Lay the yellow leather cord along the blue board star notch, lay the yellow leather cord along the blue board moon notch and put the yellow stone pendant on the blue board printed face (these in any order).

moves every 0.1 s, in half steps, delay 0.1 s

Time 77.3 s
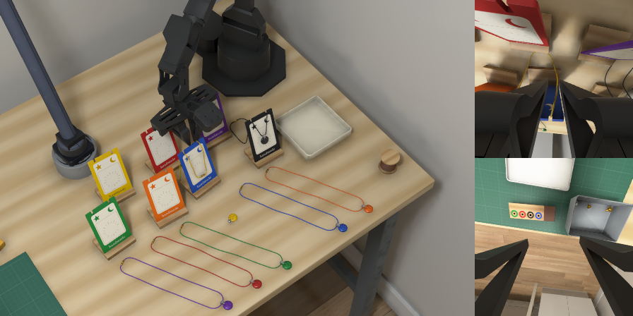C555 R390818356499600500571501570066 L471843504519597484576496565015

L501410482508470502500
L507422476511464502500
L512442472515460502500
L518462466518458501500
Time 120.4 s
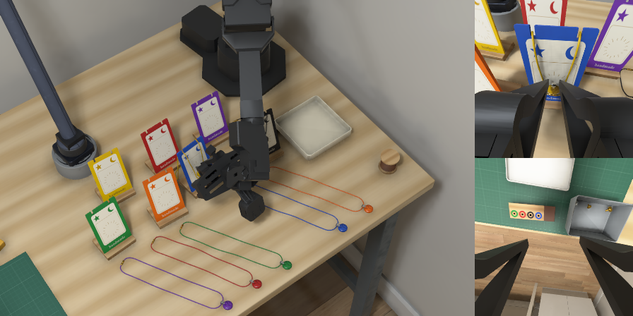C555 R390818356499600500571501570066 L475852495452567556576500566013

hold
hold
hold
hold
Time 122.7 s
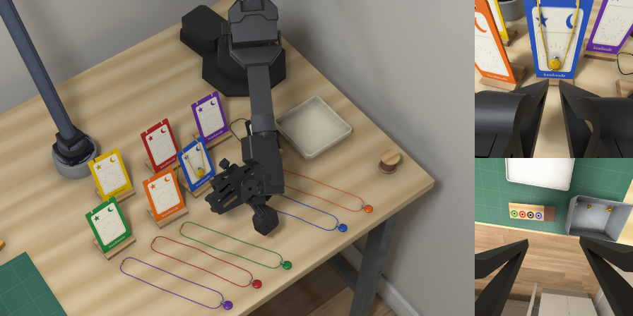C555 R390818356499600500571501570066 L482853487452568556576500565014

L524476468494500494540
L535468458492502490540
L545458448491502488534
L553448443489502487500
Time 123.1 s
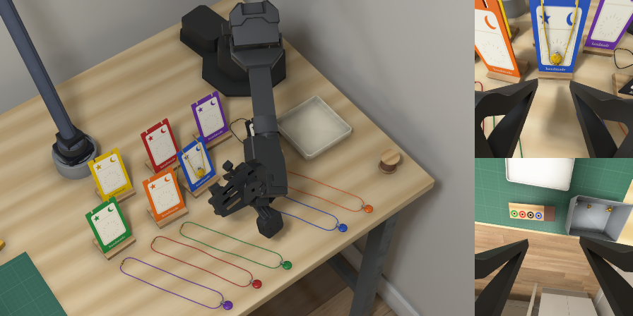C555 R390818356499600500571501570066 L486850482455571554576499565050

L556438442489502487500
L555430444488502488500
L548426452488500488500
L540428461489500491500
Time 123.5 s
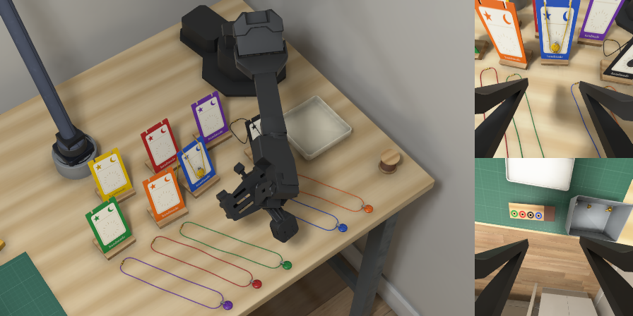C555 R390818356499600500571501570066 L494841473461577551577497564066

L529440471490500494500
L521452480491500495500
hold
hold
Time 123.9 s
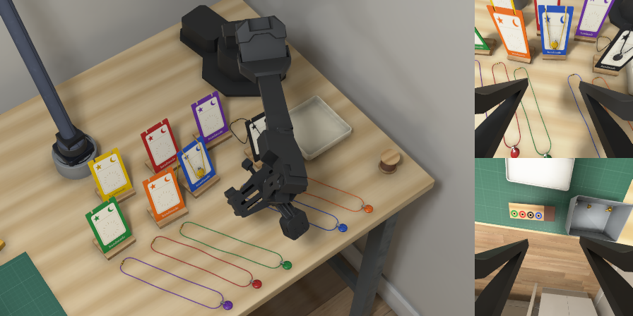C555 R390818356499600500571501570066 L497835470463579549577497564066

hold
hold
hold
hold
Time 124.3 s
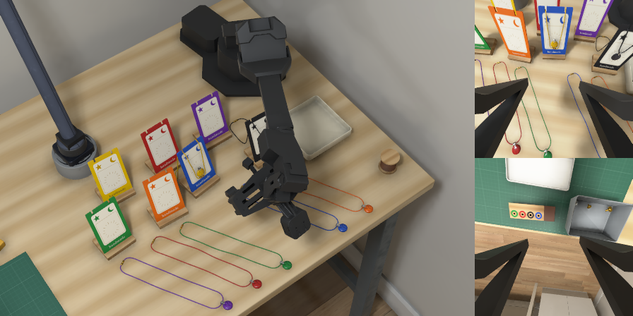C555 R390818356499600500571501570066 L497835470463579549577497564066

hold
hold
hold
hold
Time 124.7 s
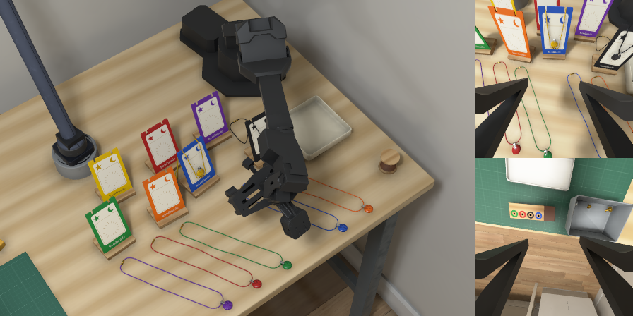C555 R390818356499600500571501570066 L497835470463579549577497564066

hold
hold
hold
hold
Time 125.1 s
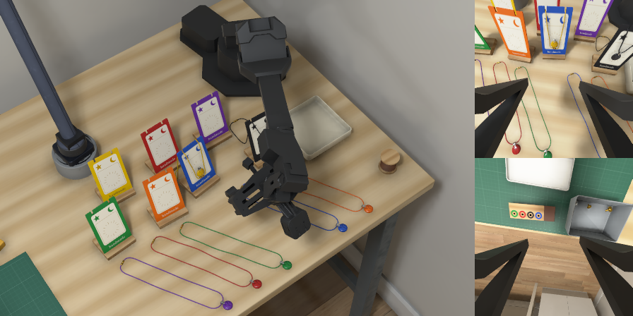C555 R390818356499600500571501570066 L497835470463579549577497564066

done
